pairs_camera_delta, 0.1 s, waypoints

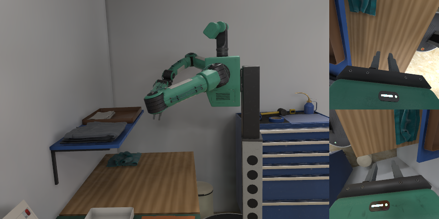R -1 -51 2237, -15 97 18, -99 -16 3, 42. L -50 53 1906, -15 97 19, 99 16 -2, 24. Base. Camera 753, -5 -98 -18

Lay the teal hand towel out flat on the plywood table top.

R: position x=+1 y=+20 z=+3 rotation rx=+0.0 ry=+0.2 rz=+0.1 | L: position x=+1 y=+20 z=+3 rotation rx=+0.2 ry=-0.3 rz=+0.2 | base forward=+0 left=+0 turn_left=-0.1
